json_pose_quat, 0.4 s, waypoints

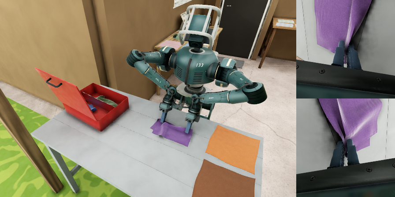R 381 -46 25, 46 0 -89, 89 1 46, 9. L 378 128 23, 45 0 -89, -89 -1 -45, 8. Base. Camera 1115 339 833, -66 -45 -60, -55 84 -2
{"right": {"position": [0.381, -0.046, 0.025], "rotation": [0.168, 0.682, 0.692, 0.164], "gripper": 0.009}, "left": {"position": [0.378, 0.128, 0.023], "rotation": [0.163, -0.692, 0.684, -0.163], "gripper": 0.008}, "base": [0.000, 0.000, 0.000]}

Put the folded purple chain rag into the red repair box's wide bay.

{"right": {"position": [0.373, -0.046, 0.027], "rotation": [0.174, 0.681, 0.691, 0.171], "gripper": 0.022}, "left": {"position": [0.370, 0.128, 0.025], "rotation": [0.165, -0.692, 0.683, -0.169], "gripper": 0.021}}
